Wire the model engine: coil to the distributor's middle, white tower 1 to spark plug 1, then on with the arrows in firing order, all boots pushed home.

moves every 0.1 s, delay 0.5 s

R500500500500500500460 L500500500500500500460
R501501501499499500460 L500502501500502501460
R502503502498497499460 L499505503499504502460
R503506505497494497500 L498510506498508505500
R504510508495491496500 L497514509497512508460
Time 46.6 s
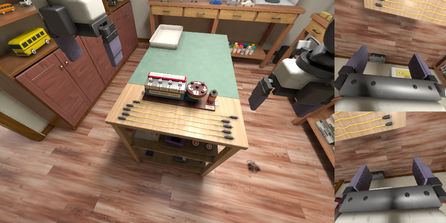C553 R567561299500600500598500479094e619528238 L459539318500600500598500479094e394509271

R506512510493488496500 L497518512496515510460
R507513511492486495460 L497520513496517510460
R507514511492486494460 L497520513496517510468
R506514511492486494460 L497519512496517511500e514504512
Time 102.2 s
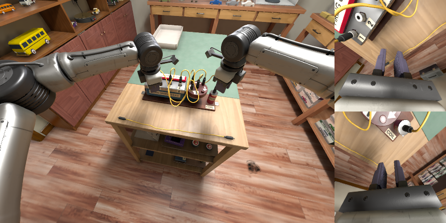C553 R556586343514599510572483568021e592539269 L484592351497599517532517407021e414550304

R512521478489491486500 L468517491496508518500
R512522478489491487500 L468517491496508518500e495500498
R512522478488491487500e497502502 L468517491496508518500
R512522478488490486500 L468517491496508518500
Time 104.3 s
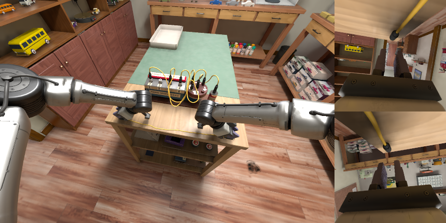C553 R572620311577561483521500598021e588548273 L440620339423562516479500402021e410551303

R500505500 L500505500
R500502500
hold
R500500500500500500480 L500500500500500500479
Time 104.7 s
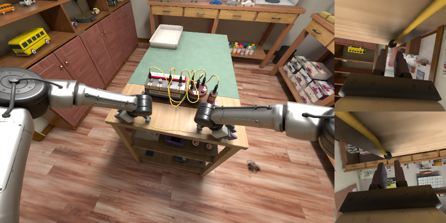C553 R572627311577561483521500598021e588553275 L440626339424562519475500403021e411555304

hold
hold
hold
hold
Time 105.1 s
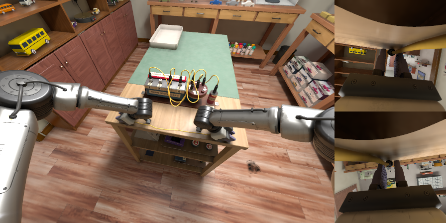C553 R572629311577561483521500598021e588554275 L440629339424562520474500403021e411556304

hold
hold
hold
hold
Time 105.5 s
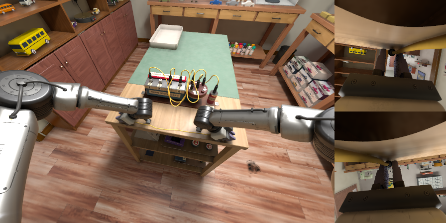C553 R572629311577561483521500598013e588554275 L440629339424562520474500403021e411556304

hold
hold
hold
R498495500501500502500 L502495500501499498500
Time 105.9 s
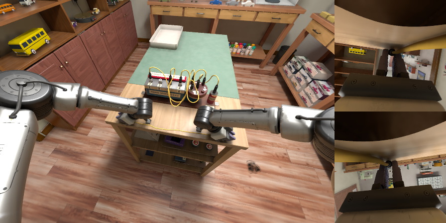C553 R572629311577561483521500598013e588554275 L440629339424562520474500403013e411556304

R496489501503501503500 L504489499501498496500
R493481504506504507500e505484494 L509480500502496491500
R490477508508506510500 L513475503503494487500
R489474513510508513500 L517473507503493484500
R490478517511509514500 L519475510503492483500e494487495
R490479520511509514500 L520476512504492482500
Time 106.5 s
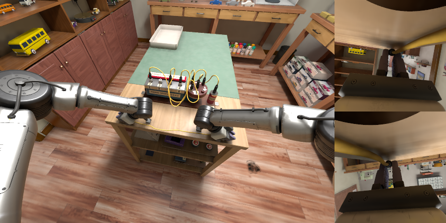C553 R571626311576564484521499598013e589552274 L441627339425563520476501403012e411555304

R490480521512508514500 L521476513504492482500
R490480521512508514500 L520476513504491482500
R490481520512508514500 L521477513504491482500
R490481521512509515500 L522477513504492482500
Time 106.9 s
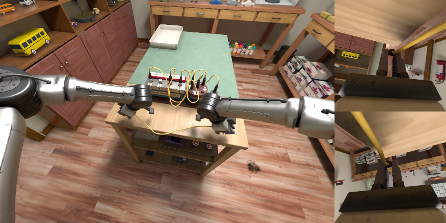C553 R567617316562577486533490594013e592546271 L448616341438577516486509401012e407550302

R489481521512509515500 L522477514504492482500
R489481521512508514500 L522477514504492482500
R489482521511508514500e503496497 L522478514504492482500
R489483521511508514500 L523479514505492482500
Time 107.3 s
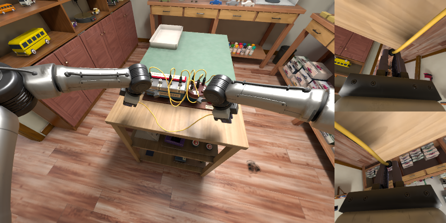C553 R563608324544590494546483587013e595544269 L456606346459590514502517401012e406548301

R489484522512509514500 L525479515505492482500
R488485522512508514500 L525480515504492482500
R488485522512508515500 L525480515504492482500e505498501
R488485522512508515500 L525479515504491482500
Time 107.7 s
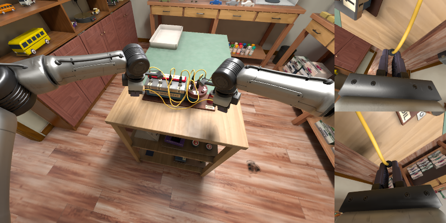C553 R559601332527596505559480578013e597544267 L464598351478596515516519403012e406547301

R489484522512509514500 L525479515504491482500
R489484522512509514500 L522482517504492482500
R488485522512509514500 L519485520504492482500
R488487522512508515500 L515489523504492482500
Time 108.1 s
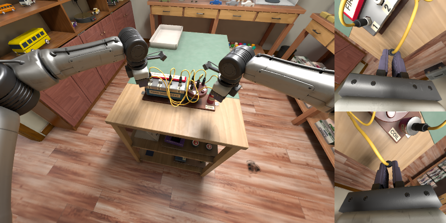C553 R554595341508598519572481567013e598544267 L475589357502598520533518407012e407547301

R488490521512508514500e501504501 L511496524504492482500
R491503516511507513500e504507500 L507509520504493483500
R493517511509506511500 L504522514504493485500
R496529505506505508500 L502531507503495489500e487520499
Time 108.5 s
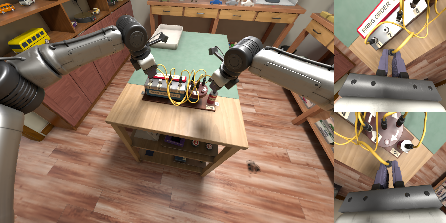C553 R549587352490592537584488552013e599546267 L485580365526592528550512414012e410548302

R498531501505504506500 L501532502502497493500
R499524500 L501524500501498497500
R501514500 L500514500500499499500
R500505500 L500505500
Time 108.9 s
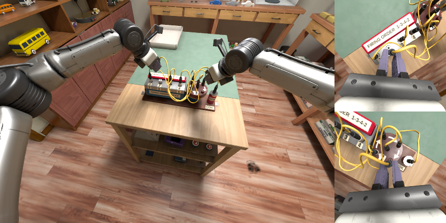C553 R545587358479583551590496543013e600548267 L489581373542583535559503420012e409552303

hold
hold
hold
R500501500 L500502500500500499500
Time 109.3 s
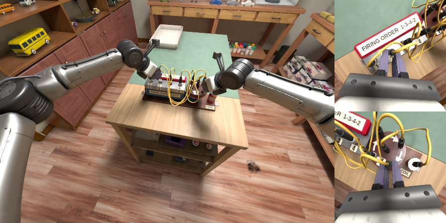C553 R544598359476579557592500539013e603555267 L490593374548578539563500423012e405560303

R500503500 L500504500
R500505499 L500505500499500499500
R500506499 L500505500
R501505499 L500505500
R501506499 L499506499
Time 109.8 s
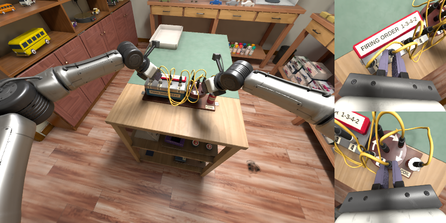C553 R544599359476579557592500539013e603555267 L489594374549578539563499423012e405561303

R501510498498500499500 L499510498499500501500
R500514496 L499514496498500503500
R500518495497500498500 L499519495
R500521494496500498500 L498521495497500503500
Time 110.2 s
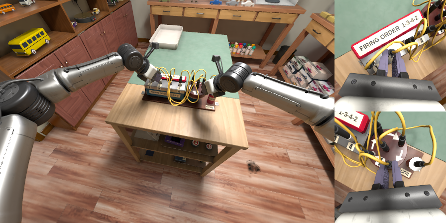C553 R544600359476579557592500539013e603556267 L489596374549578538563498422012e405562303

R500521494 L498521495
R500517494496500499500
hold
hold
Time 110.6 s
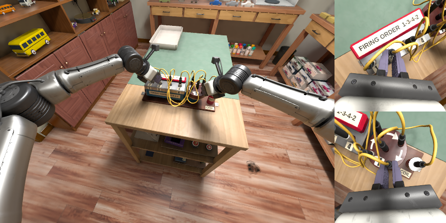C553 R544602359476578557592499539013e604557266 L489597374549578539563499422012e404563302

R500513495497500499500 L498513496498500502500
R500510497498500499500 L498509498
R500506498499500500500 L498506499499500501500
R500503499 L499502500500500500500
R500501500e498495500 L499500500
R500499500500500500500e498495501 L499499501500499500500e501495500
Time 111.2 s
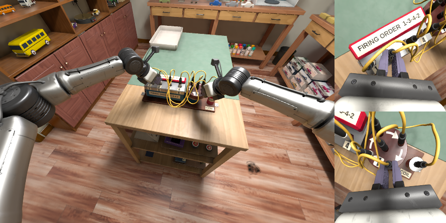C553 R544603358476578557592499539013e604558266 L489598373549578538563499422012e404564302

hold
hold
hold
hold
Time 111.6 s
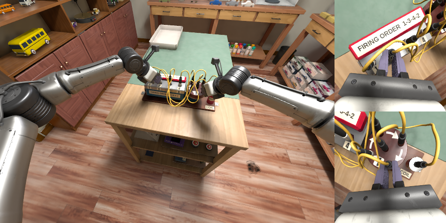C553 R544602359476578557592500539013e603557267 L489598374550578538563498422012e404564303

R500499500500500500510 L499499501500500500510
R500499500500500500509 L499499501500500500509
hold
hold
hold
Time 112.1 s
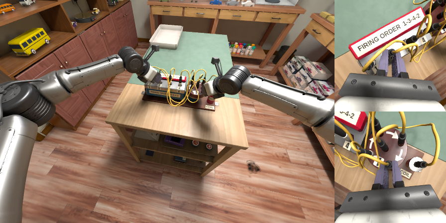C553 R545602359476578557592500539013e603557267 L489598374550578538563498422012e405563303

hold
R500500500 L500499499
R501496498 L498495498
R502490494 L495489495
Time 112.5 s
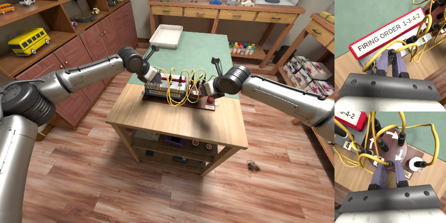C553 R545602359476578557592500539023e603557267 L489598374550578538563498422022e405563303

R504482485 L490482489
R506476476 L485477482
R507475467 L480476473
R506479462 L479478467
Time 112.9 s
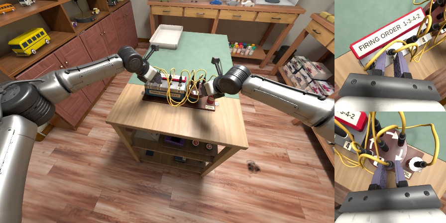C553 R545602359476578557592500539022e604556267 L489597374550578538563498422021e404562303

R504484466e518486479 L482484471e474490484
R503489476 L488490479
R502495489 L495495490
R501499497
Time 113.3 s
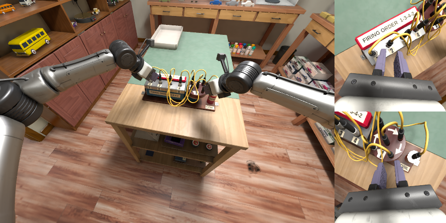C553 R546594352476578558592500539022e608553263 L484589369550578539563498422021e399560301

hold
hold
hold
hold
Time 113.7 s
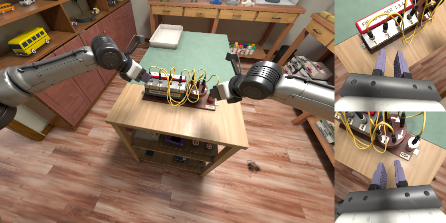C553 R548587339476578557592500539022e616547254 L478583358550578539563498422021e388555294

hold
hold
hold
hold
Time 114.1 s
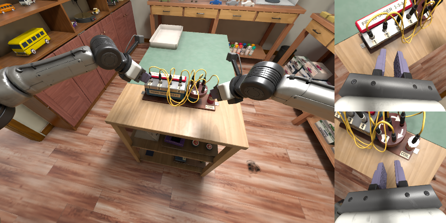C553 R548587339476578557592500539022e616547254 L478583358550578538563498422021e388555294

hold
hold
hold
hold
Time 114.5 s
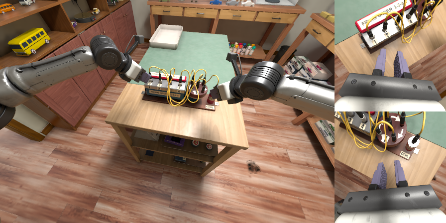C553 R548587339476578557592500539022e616547254 L478583358550578538563498422021e388555294

done
